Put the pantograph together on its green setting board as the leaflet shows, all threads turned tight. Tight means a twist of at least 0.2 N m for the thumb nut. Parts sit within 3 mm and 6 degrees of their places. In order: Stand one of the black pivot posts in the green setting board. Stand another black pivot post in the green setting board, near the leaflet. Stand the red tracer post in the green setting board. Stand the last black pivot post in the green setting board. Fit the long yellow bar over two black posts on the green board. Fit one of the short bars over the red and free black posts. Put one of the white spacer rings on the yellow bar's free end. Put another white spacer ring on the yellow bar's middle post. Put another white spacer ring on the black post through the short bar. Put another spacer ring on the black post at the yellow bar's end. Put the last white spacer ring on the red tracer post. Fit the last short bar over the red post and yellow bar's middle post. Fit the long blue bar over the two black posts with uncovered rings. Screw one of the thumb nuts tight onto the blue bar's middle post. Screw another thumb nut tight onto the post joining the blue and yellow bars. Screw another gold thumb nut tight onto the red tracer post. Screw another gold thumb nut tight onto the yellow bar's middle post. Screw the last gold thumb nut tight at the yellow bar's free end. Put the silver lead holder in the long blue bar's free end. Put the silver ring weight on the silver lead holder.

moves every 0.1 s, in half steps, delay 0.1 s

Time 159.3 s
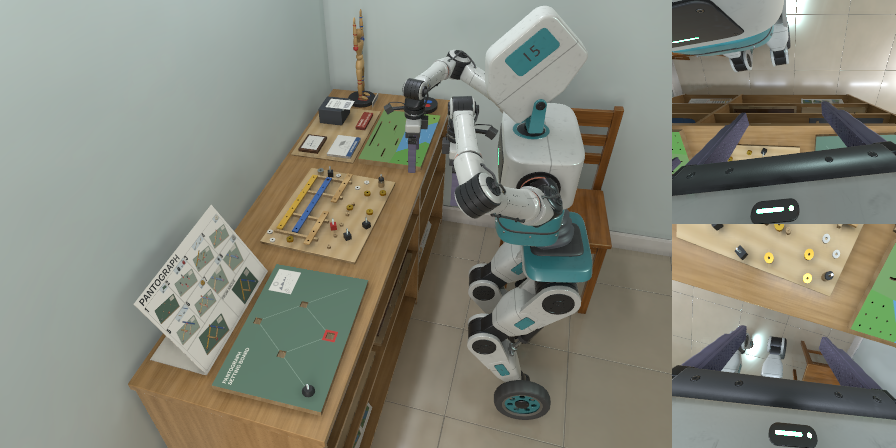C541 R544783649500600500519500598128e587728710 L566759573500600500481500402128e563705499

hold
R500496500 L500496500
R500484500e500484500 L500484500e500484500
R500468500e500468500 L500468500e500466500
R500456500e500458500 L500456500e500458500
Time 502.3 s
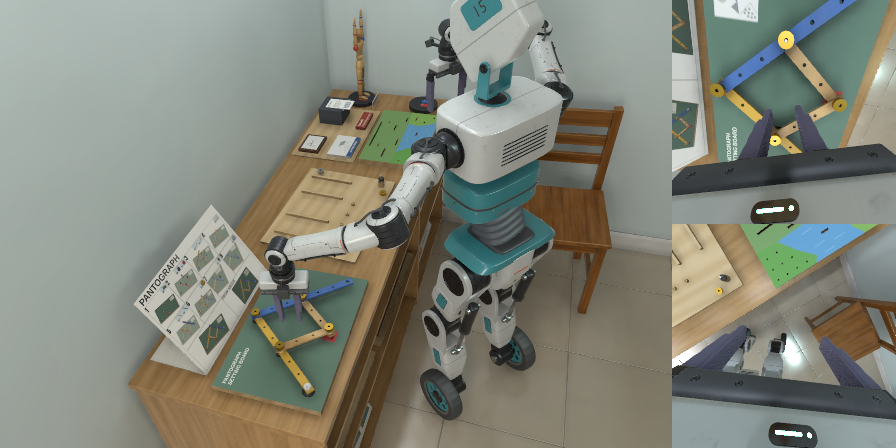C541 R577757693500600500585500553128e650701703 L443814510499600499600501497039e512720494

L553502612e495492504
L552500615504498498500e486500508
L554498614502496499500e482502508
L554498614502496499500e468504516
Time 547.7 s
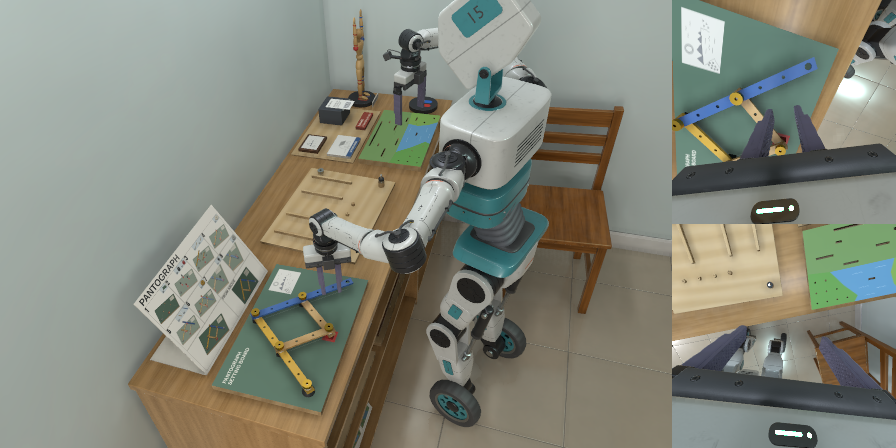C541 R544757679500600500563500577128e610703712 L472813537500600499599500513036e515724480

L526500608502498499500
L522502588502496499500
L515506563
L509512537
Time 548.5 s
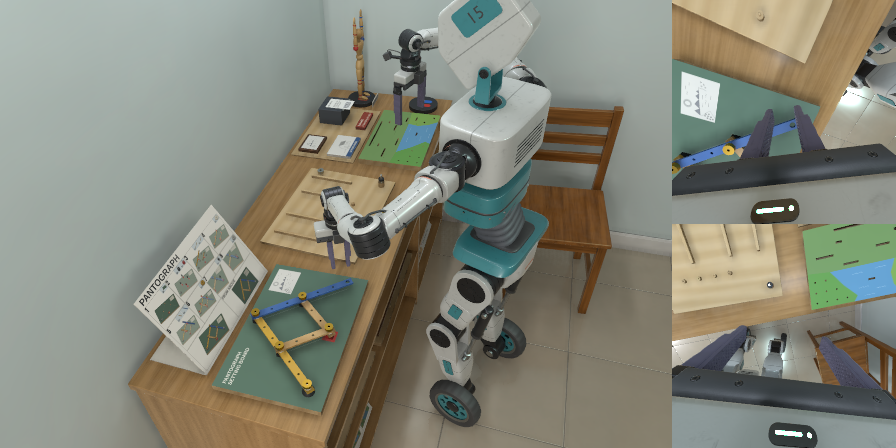C541 R543757679500600500563500577128e610702712 L477816559500600500599500516036e500725491

hold
L500500500
hold
B500500498
B500500492
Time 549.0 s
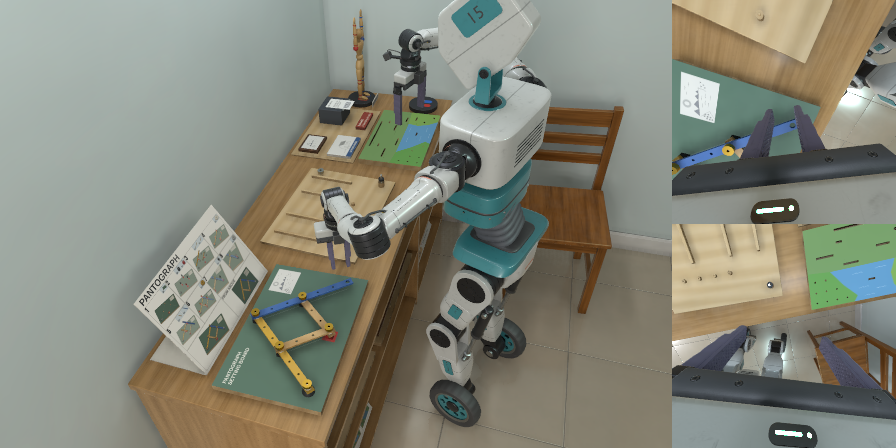C541 R544757679500600500563500577128e610702712 L477816559500600500599500516036e500725491

B500500483
B500500473
R501500502 B500500464
L499500503 B500500456
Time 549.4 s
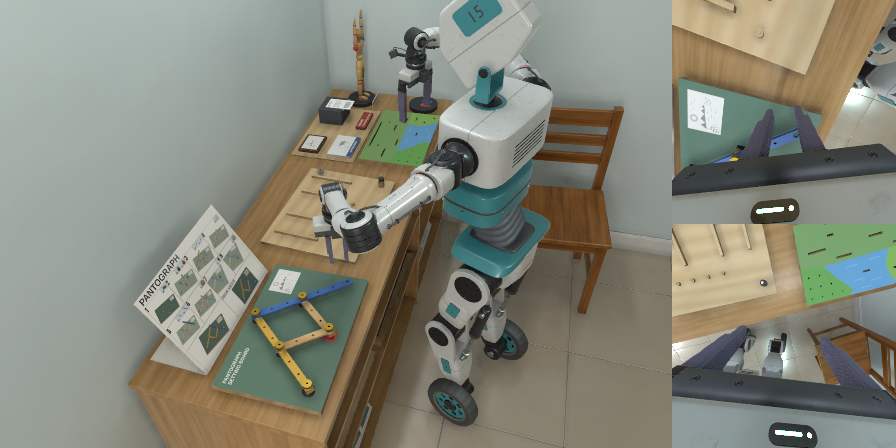C541 R550757683500600500568500573128e616702712 L476816567501600500600499509036e495725496

B500500449
R502500499 B500500442
B500500436
B500500431
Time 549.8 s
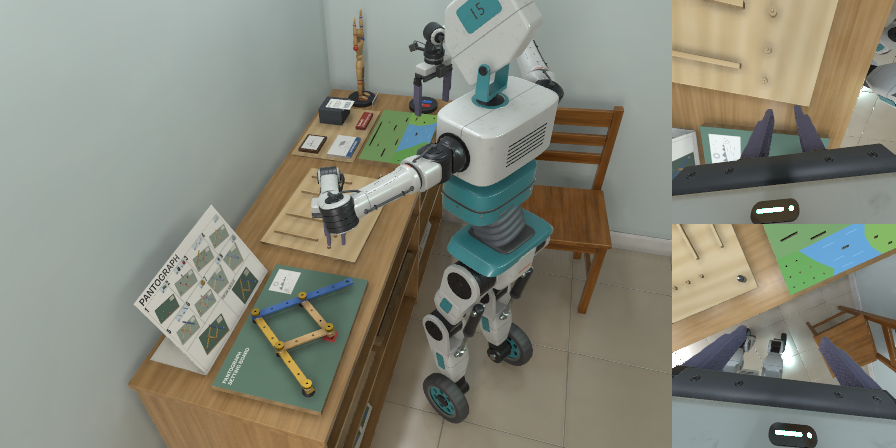C541 R569757691500600500581500559128e642703706 L474816591501600500599499490036e479725520

R501500502 B500500427
B500500424
L501500502 B500500422
B500500421
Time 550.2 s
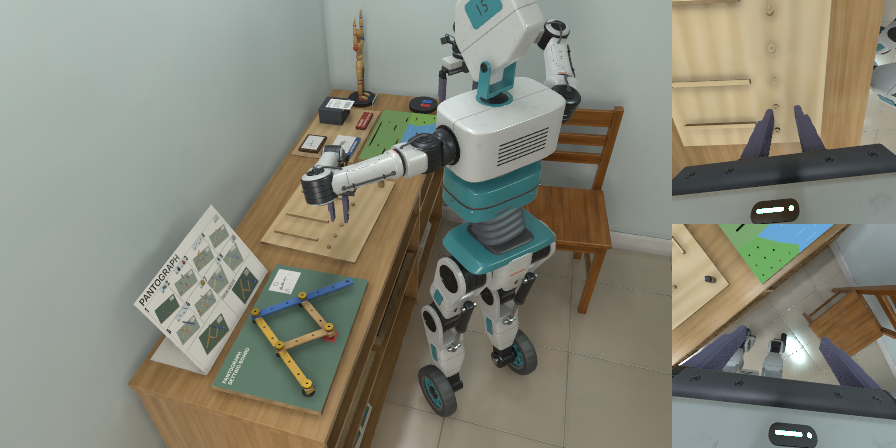C541 R595757696500600500592500538128e669703694 L479816621501600500594499467036e467725551

B500500421
B500500422
B500500424
B500500428
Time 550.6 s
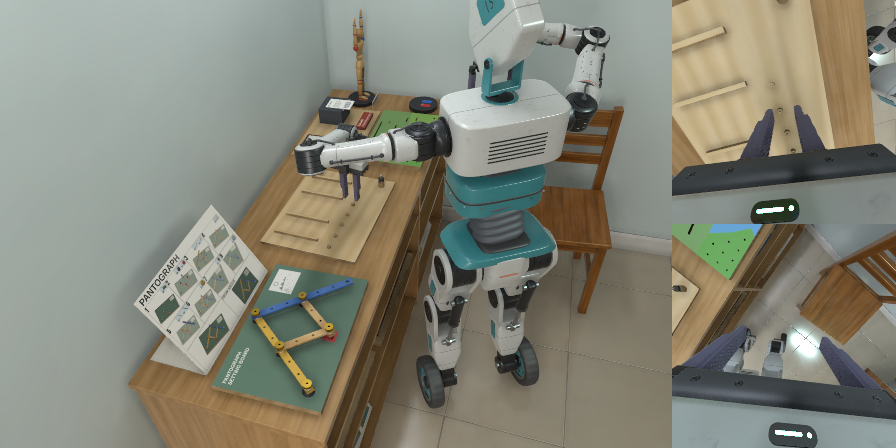C541 R622757694500600500599500515128e693703674 L491816650500600499584499445036e463725584

B500500432
B500500438
L499500498 B500500444
B500500451
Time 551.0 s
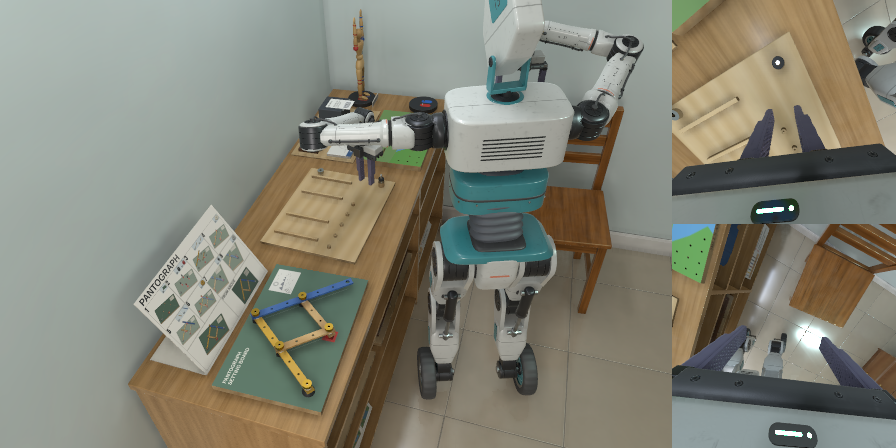C541 R640757689500600500600500497128e706703659 L504816668500600499573499432036e464725606

B500500458
R498500501 B500500467
B500500476
L497500499 B500500484
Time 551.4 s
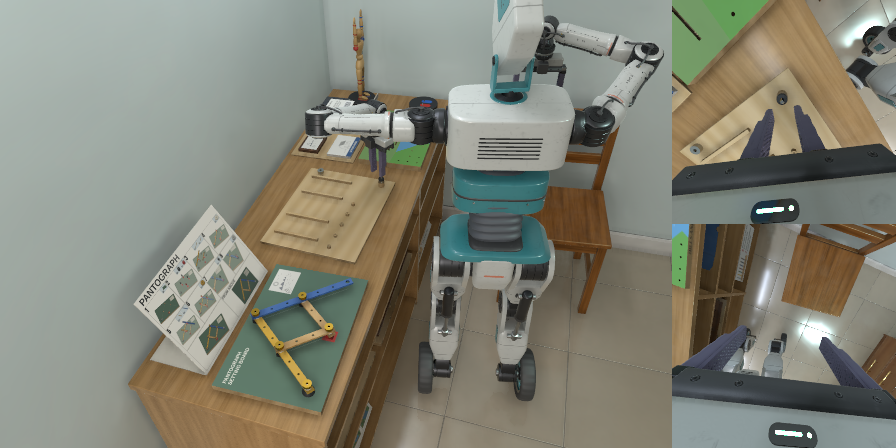C541 R652757684500600500599500485128e714703645 L515816679500600499564499423036e468725624

R497500499
hold
hold
hold
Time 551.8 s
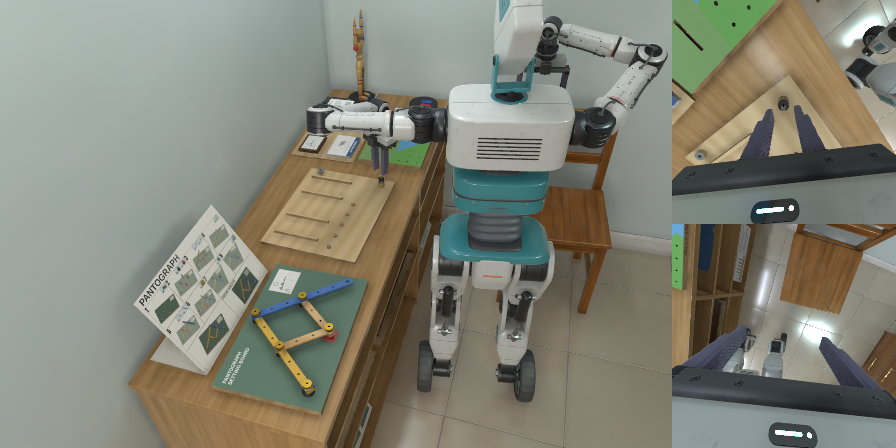C541 R654757683500600500599500484128e716703642 L516816680500600500563500422036e469725627

hold
L501510502
L503522501
L503530503
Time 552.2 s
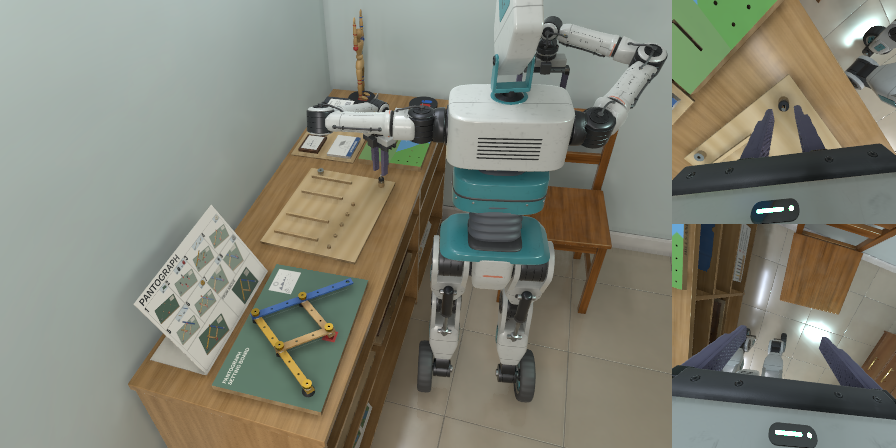C541 R654757683500600500599500484128e716703642 L516817680500600500563500422036e469725627

L503534503
L501532502
L501524502
L500516500
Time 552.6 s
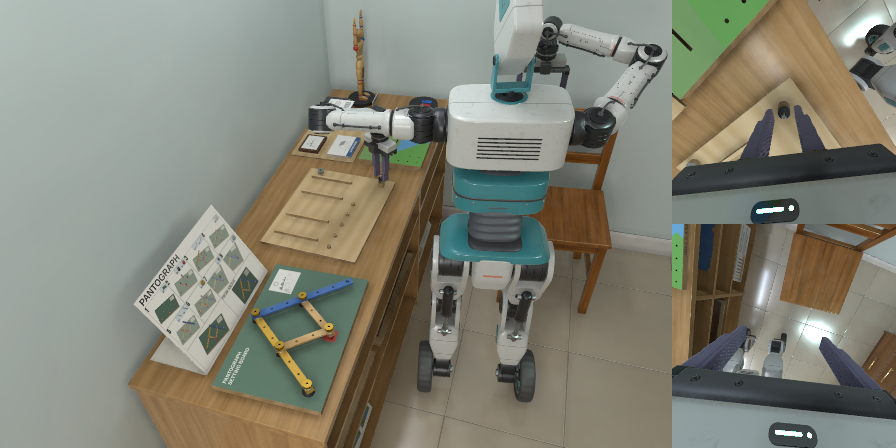C541 R654757683500600500599500484128e716702642 L517825681500600499563499422036e470726631

L500508500
hold
hold
L500500500501500502480
hold
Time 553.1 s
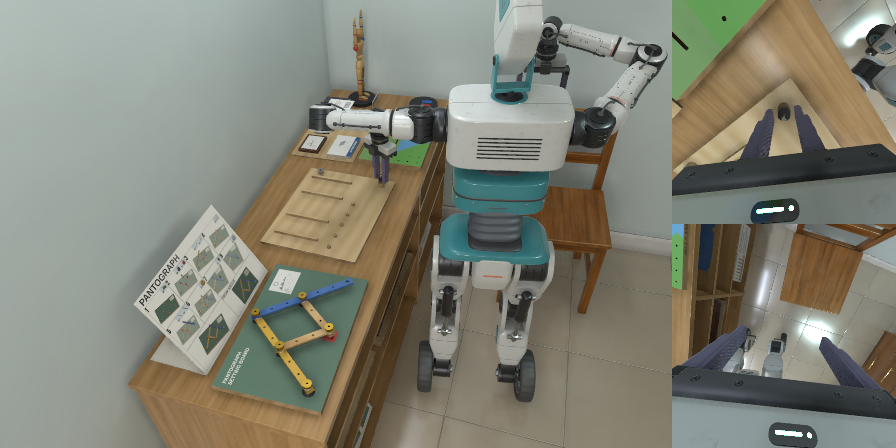C541 R654757683500600500599500484128e716703642 L517826681500600500563499422036e470726632

hold
hold
hold
hold
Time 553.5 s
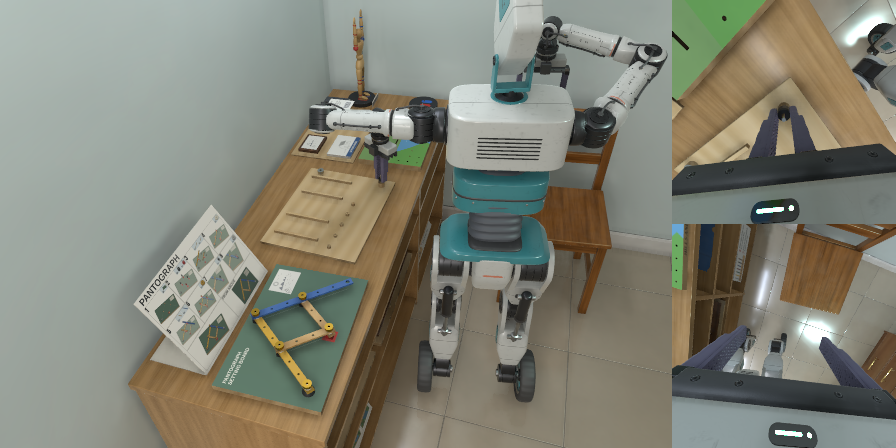C541 R654757683500600500599500483128e716703642 L517826681499600500563500422021e470726632

L500500500499500498493
hold
L500500500500500500504
hold
hold
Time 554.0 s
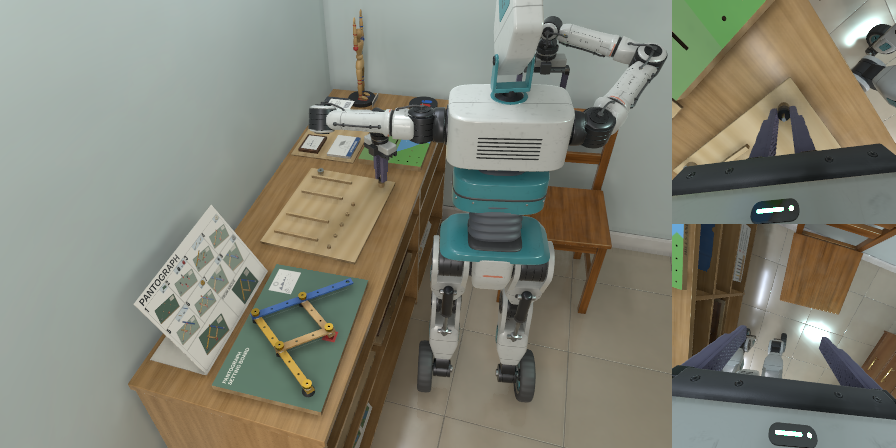C541 R654757683500600500599500483128e716703642 L517826681500600500563500422020e470726632

hold
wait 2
L500490500
L500478500
L499460498
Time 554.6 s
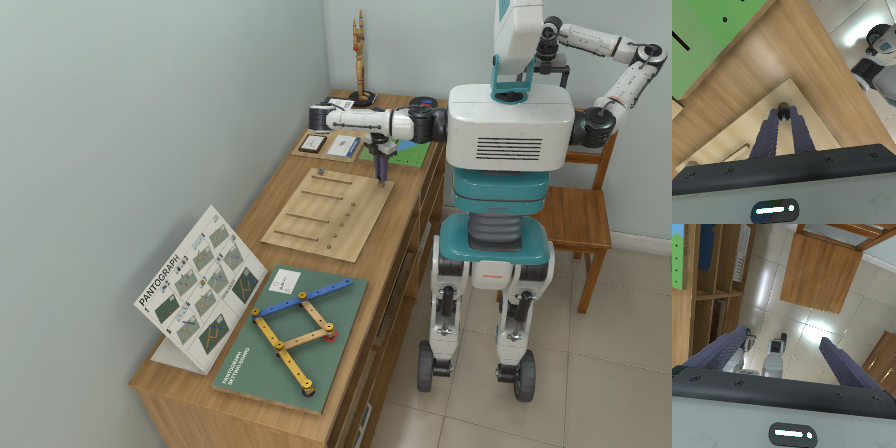C541 R654757683500600500599500484128e716703642 L517824681500600500563500422020e470726631

L496446495
L488442481500498500500
L477442466
L462452445500496500500
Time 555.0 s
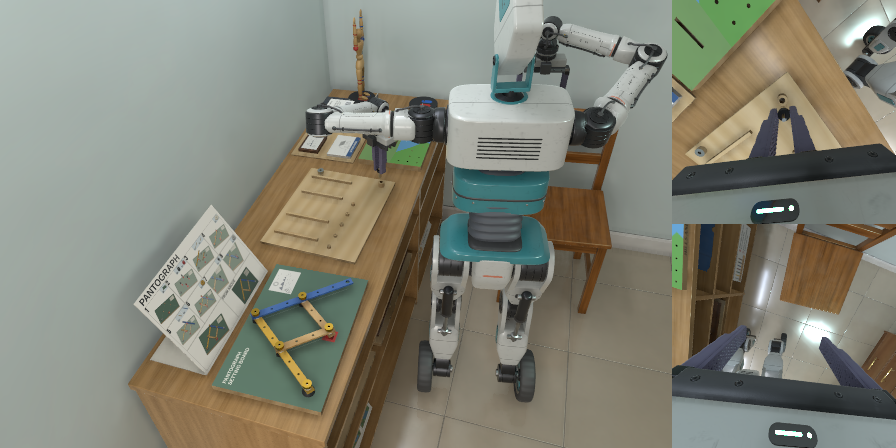C541 R654757683500600500599500484128e716703642 L515813678500600500563500423021e468725625

L449468426500494500500e493496386
L441484410500492500500e505498366
L435496401498492501500e515496359
L433500402498492501500e531492361
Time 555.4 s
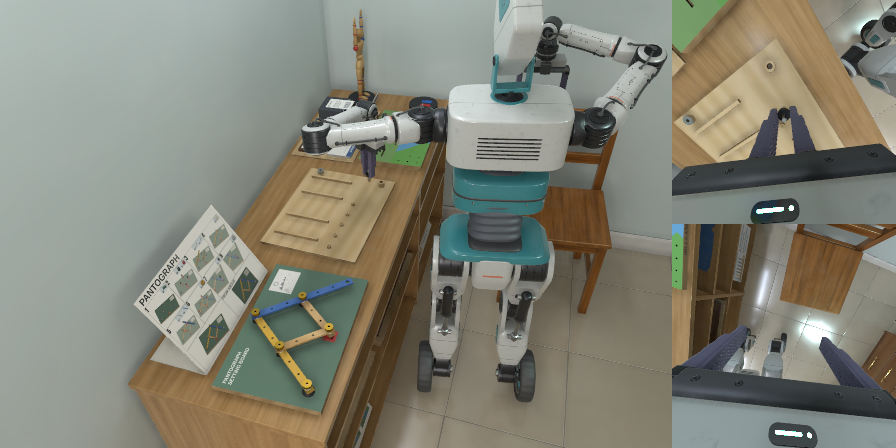C541 R654757683500600500599500483128e716703642 L503807661500600501567501426020e467723600

L436502405498492501500e543486376
L446504418498494501500e544484399
L459506437498496501500e538488425
L473510461
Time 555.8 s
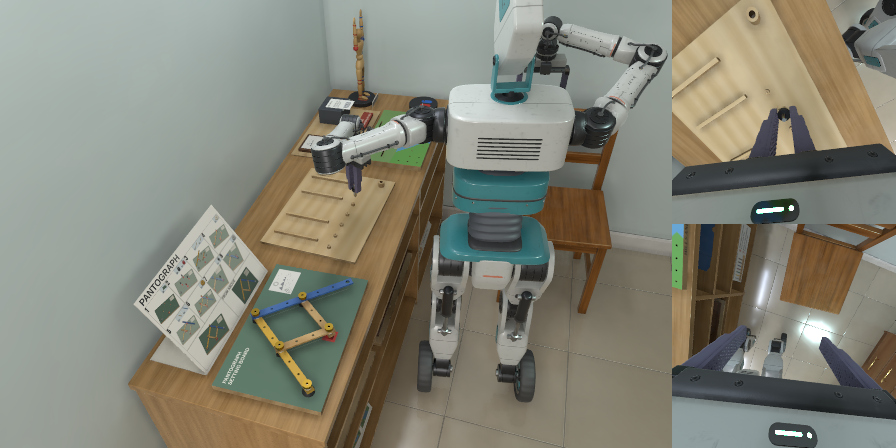C541 R654757683500600500599500484128e716703642 L490807642500600501570501429020e476721571

L485516480498498501500
L492514492
L497510499
hold
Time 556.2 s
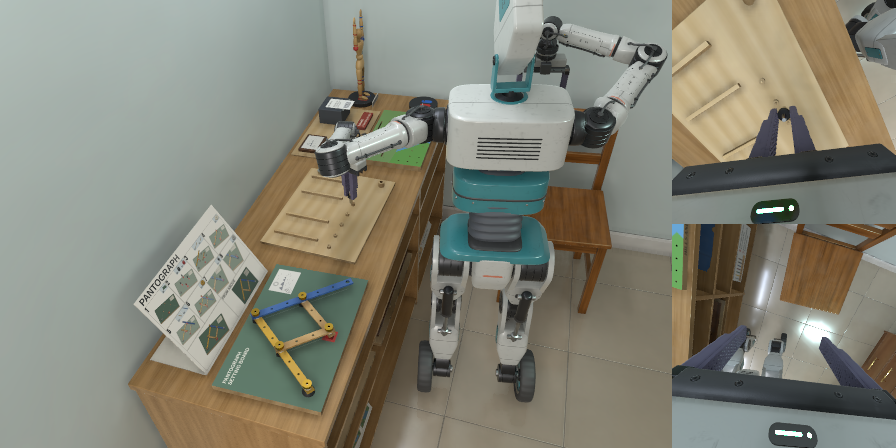C541 R654757683500600500599500483128e716703642 L487810637500600500571500430020e479720566

hold
L500500500
hold
B500500501
B500500506
B500500517
B500500529
